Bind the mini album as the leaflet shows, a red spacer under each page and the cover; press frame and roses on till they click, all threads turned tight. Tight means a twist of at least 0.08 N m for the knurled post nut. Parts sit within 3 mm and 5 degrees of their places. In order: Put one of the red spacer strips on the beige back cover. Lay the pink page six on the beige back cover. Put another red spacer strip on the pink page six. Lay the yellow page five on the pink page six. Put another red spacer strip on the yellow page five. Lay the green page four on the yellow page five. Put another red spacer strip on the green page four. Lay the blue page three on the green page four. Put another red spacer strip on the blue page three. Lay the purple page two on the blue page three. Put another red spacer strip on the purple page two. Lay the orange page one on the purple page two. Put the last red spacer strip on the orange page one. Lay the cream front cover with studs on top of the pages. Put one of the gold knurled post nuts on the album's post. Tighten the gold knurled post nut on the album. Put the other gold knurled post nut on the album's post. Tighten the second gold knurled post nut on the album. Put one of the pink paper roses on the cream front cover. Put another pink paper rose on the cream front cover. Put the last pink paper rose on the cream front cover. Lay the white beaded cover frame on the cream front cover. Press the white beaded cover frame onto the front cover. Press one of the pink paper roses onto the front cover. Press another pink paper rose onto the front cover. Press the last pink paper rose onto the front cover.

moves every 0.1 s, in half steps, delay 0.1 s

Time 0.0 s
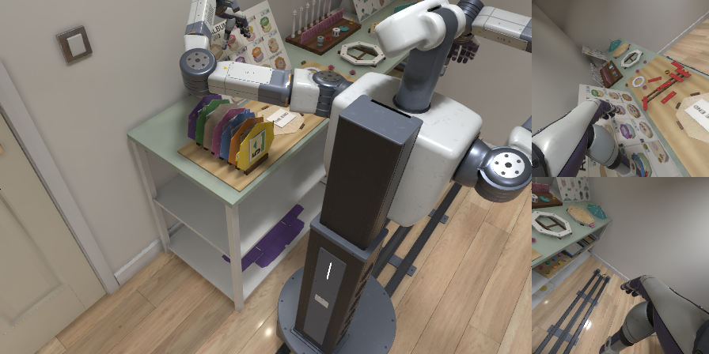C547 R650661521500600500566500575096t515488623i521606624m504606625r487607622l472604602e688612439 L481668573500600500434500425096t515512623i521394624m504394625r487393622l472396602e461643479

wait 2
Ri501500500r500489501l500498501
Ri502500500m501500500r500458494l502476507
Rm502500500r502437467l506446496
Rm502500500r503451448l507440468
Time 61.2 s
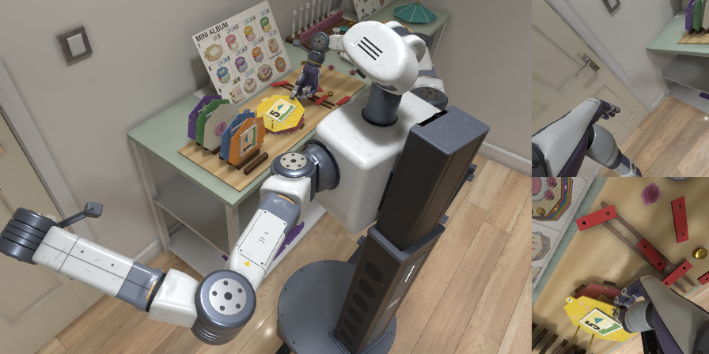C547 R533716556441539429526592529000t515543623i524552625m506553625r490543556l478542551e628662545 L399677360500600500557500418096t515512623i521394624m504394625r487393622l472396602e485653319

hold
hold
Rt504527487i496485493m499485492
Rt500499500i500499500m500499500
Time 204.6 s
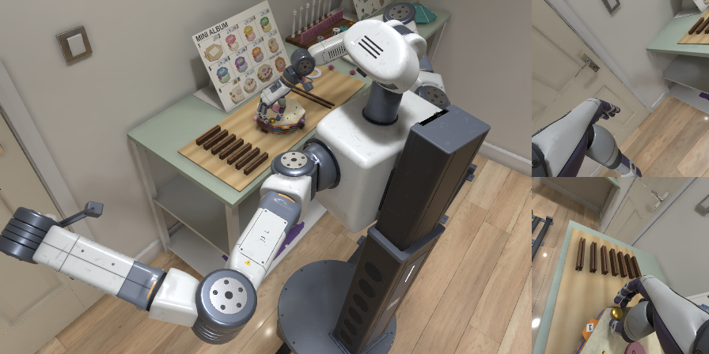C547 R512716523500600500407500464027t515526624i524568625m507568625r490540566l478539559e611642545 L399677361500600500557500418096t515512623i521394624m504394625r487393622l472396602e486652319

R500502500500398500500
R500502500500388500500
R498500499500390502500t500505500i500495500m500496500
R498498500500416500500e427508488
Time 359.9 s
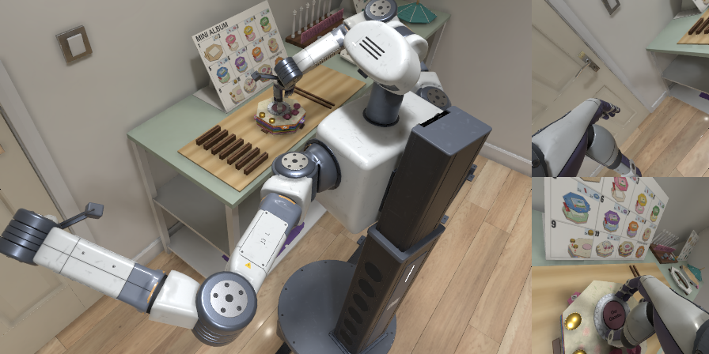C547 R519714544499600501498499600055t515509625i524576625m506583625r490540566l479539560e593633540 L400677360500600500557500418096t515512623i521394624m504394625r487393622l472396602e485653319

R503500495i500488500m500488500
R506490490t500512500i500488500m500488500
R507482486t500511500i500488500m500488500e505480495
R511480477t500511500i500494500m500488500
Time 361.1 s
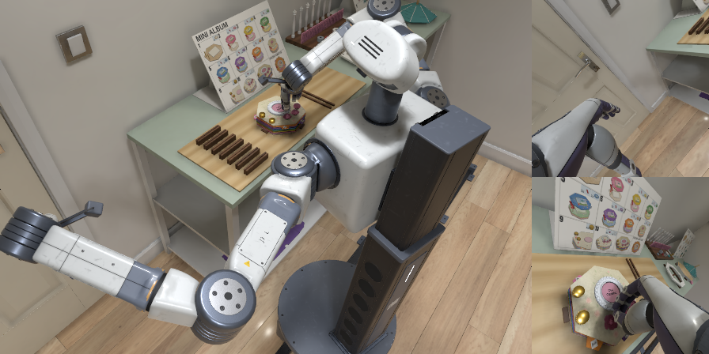C547 R525710531500600500498500600000t516541622i523555624m506555624r490540566l479539560e594628539 L399677361500600500557500418096t515512623i521394624m504394625r487393622l472396602e485653319

R505520486e489502498
R504528493
R501530496
R501532498t500501500
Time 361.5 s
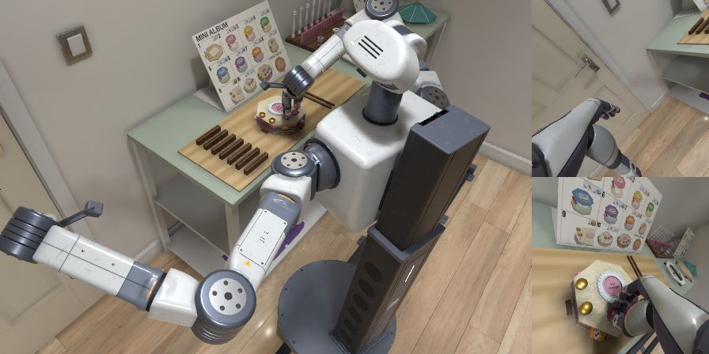C547 R526713529499600501498499600007t515536624i524558625m507558625r490540566l479539560e593629539 L399677361500600500557500418096t515512623i521394624m504394625r487393622l472396602e485653319

R500536500t500506498i499497499m500497499r500500498l500500498
R500536500t501506499
Rr500501498l500500498
R500536502
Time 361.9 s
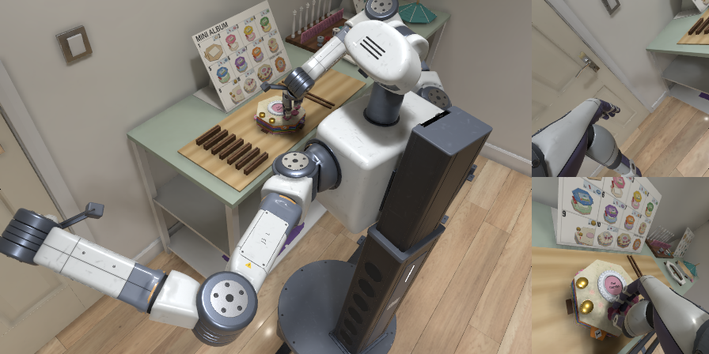C547 R526713528499600501498499600006t515536623i523556624m506559624r490540564l478539558e592630539 L400677360500600500557500418096t515512623i521394624m504394625r487393622l472396602e485653319

Rt501505499r500500499
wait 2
R500530502
R500522502
R506508507
R513494513
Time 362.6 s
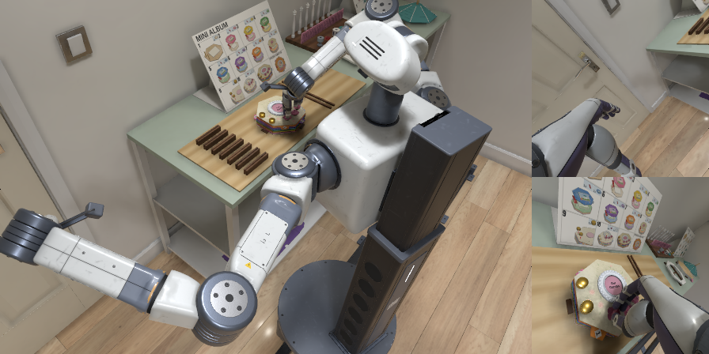C547 R526713528499600501498499600006t515536623i523555624m506559624r490540563l478539558e592630539 L400677360500600500557500418096t515512623i521394624m504394625r487393622l472396602e485653319

R526488523
R534488531
R533502529l501501499e540496505
R526516523t499495502i501503501m500503502r500500502l501500502
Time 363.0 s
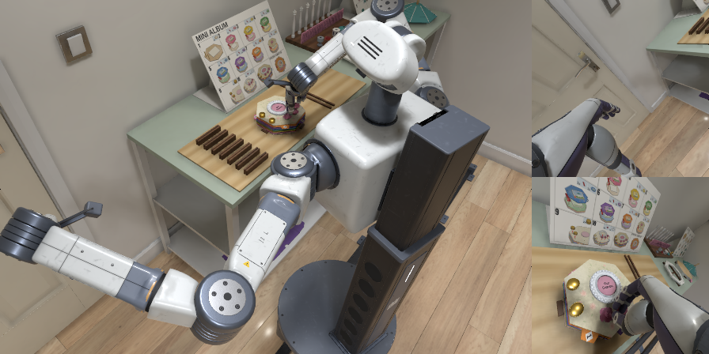C547 R531711533500600500498500600000t516541623i523555624m507555623r490540563l478539558e601629540 L399677361500600500557500418096t515512623i521394624m504394625r487393622l472396602e485653319

R513526511t499495502m500503502l500500502
R507532504m500506504r500500502
R502536501m500509506l500500501
R504536499m501512508
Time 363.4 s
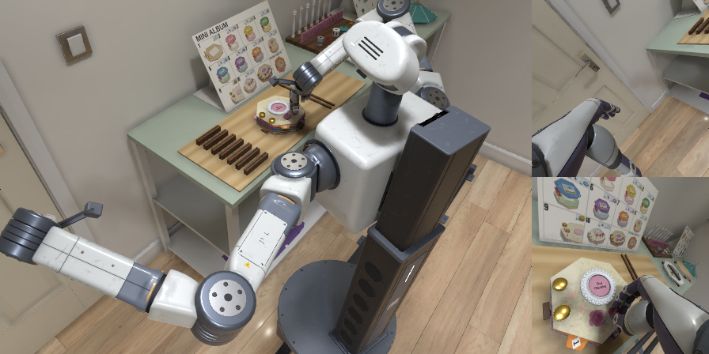C547 R533713535499600501498499600002t515536624i524557625m506550619r490540565l478539559e602629541 L399677360500600500557500418096t515512623i521394624m504394625r487393622l472396602e485653319

Rm501515510
R504534499m501517511
Rm501519512
Rm501521513
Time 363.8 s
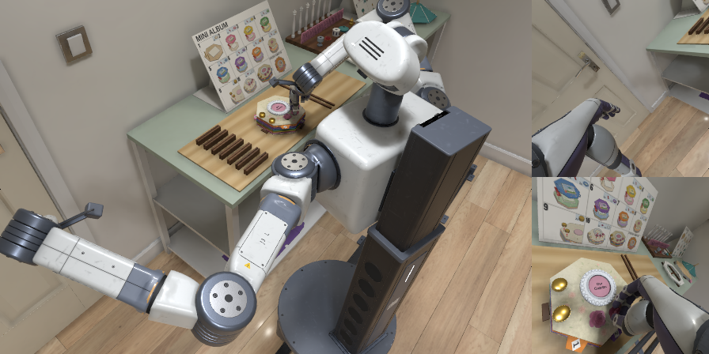C547 R533713535499600502497498600003t515535625i524558625m506549619r490540566l479539560e602630541 L400677360500600500557500418096t515512623i521394624m504394625r487393622l472396602e485653319

Rm501524513
R504536499m502525513
Rm502526513
R504532499m502527513
R504526499m502528513
R503516505m502529513
R505502513t500501499m502529512
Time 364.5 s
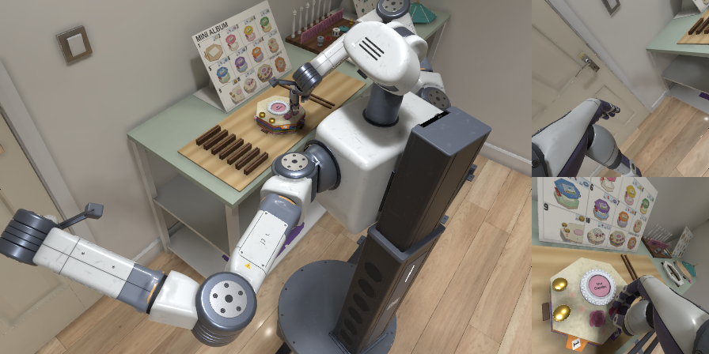C547 R533713535499600501497499600003t515536625i524558625m506550620r490540566l479539560e602630541 L399677360500600500557500418096t515512623i521394624m504394625r487393622l472396602e485653319

R509494529t500500499m502530512
R512492544t500499500m502530510
R513500546m500506501e529498501
R512512542m500508501
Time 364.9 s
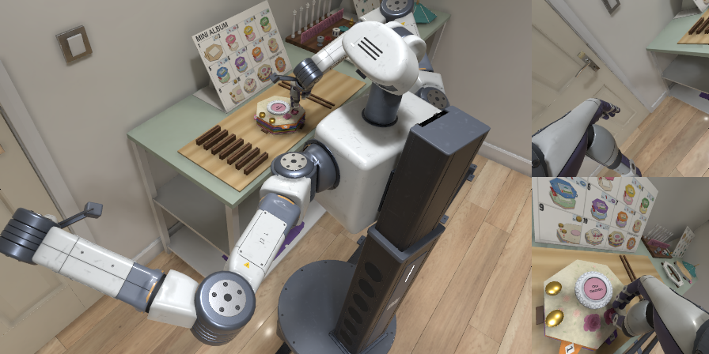C547 R534711538500600500497500600010t515536624i524558625m507563629r490540566l479539560e605629541 L399677361500600500557500418096t515512623i521394624m504394625r487393622l472396602e485653319

R507528531m500508501
R504538516t500501500m500507502
R501540504m500499500
R503540497i501505502m500490497
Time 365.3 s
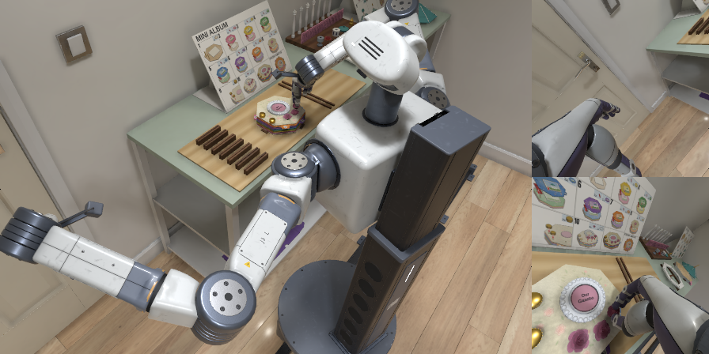C547 R535713545499600501498499600011t515535624i523554623m507569629r490540566l479539560e609630541 L399677361500600500557500418096t515512623i521394624m504394625r487393622l472396602e485653319

R505542495t501507498i501504502m499488495l500500499
Rr500500498l500500498
Rt501507498
Rr500500498l501500498
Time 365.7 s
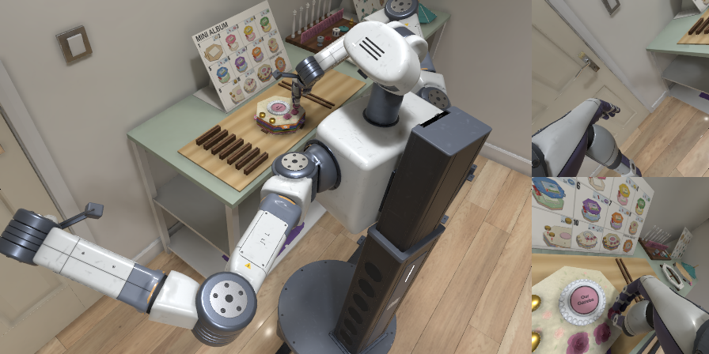C547 R535713545498600503498497600005t515536624i523552622m506559625r490540565l478539558e608631542 L400677360500600500557500418096t515512623i521394624m504394625r487393622l472396602e485653319

hold
Rr500501499
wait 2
R505534495
R503522495
R504500499
R502474501495498495500e513480495
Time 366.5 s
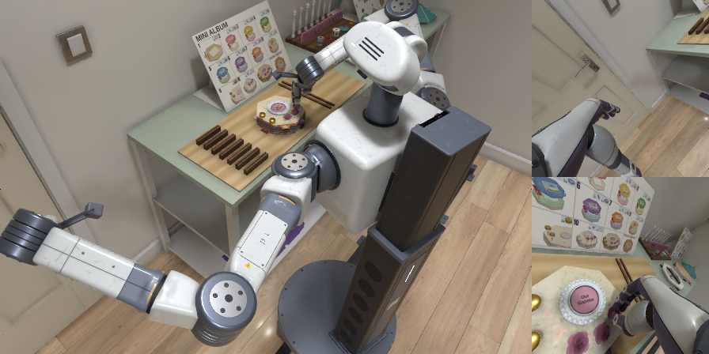C547 R535713545498600502498498600004t515537624i523553622m506560625r490541563l479539557e609631541 L399677360500600500557500418096t515512623i521394624m504394625r487393622l472396602e485653319

R508442506498494499500e528466487
R510420508500492500500t499494502i500502501m500501501r499500502l500500502
R514432505500492500500
R511454504500494500500r500500502
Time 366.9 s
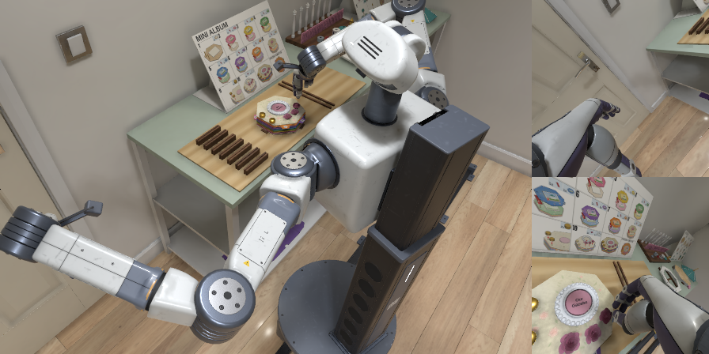C547 R536704546500600500495500600001t515541623i524557625m506557624r490541563l479539557e614626540 L399677361500600500557500418096t515512623i521394624m504394625r487393622l472396602e485653319

R507478504l500500501
R502492501500498500500r500499501
hold
hold
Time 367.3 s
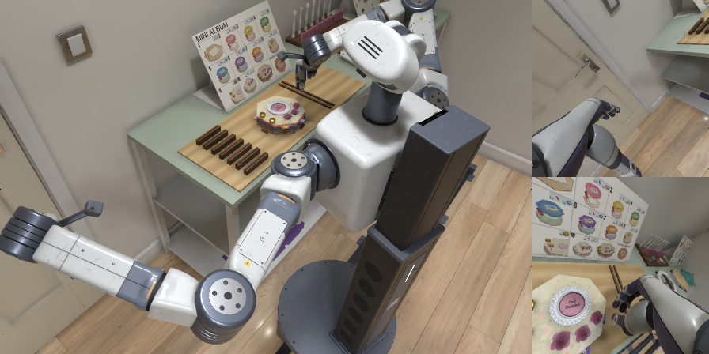C547 R538697547500600500492500600007t514536625i523558625m506558625r490541565l479539559e618624538 L399677361500600500557500418096t515512623i521394624m504394625r487393622l472396602e485653319

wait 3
R500502502
hold
hold
R500502500
hold
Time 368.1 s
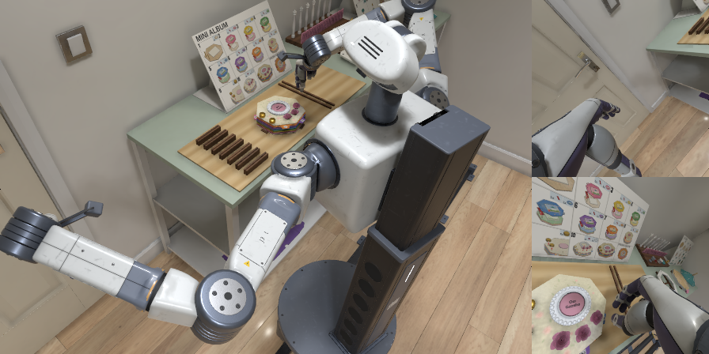C547 R538698547500600500492500600007t515536625i523558625m506558625r490540566l479539559e618624539 L399677361500600500557500418096t515512623i521394624m504394625r487393622l472396602e485653319

hold
R493502504500506500500
R482504510500516500500
R466510520500532500500
R452514530500548500500e409502499
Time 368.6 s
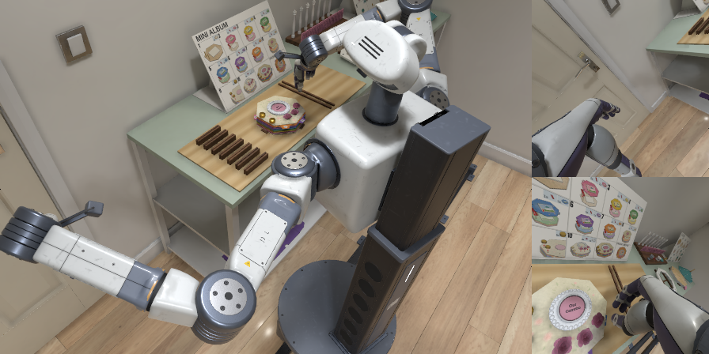C547 R536698548500600500498500600007t515536625i523558625m506558625r490540566l479539559e615624539 L399677361500600500557500418096t515512623i521394624m504394625r487393622l472396602e485653319

R436518542500562500500e384510494
R425518548500572500500e372522489
R420520552500576500500e367538484
R422522551500576500500e367548478
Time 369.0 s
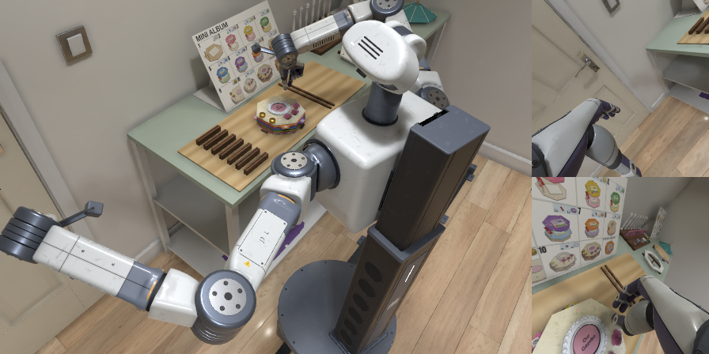C547 R523701556500600500540500592007t515536625i523558625m506558625r490540566l479539559e596626538 L399677361500600500557500418096t515512623i521394624m504394625r487393622l472396602e485653319

R429526547500570500500
R438530541502562500500
R452542530502548500500
R468550520502532500500
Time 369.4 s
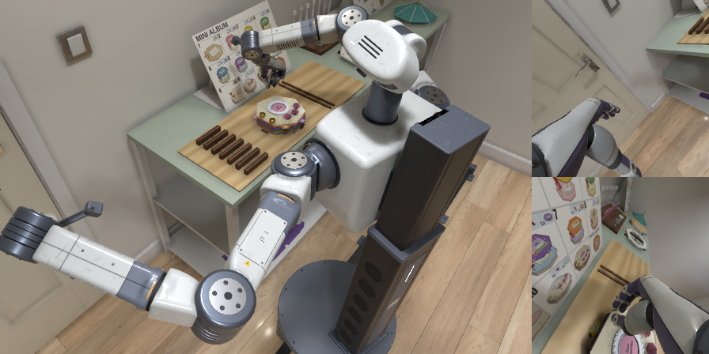C547 R510707564500600499576500565007t515536625i523558625m506558625r490540566l479539559e571637533 L399677361500600500557500418096t515512623i521394624m504394625r487393622l472396602e485653319

R486554509500518502500
R499548502
R505532497
R507518494
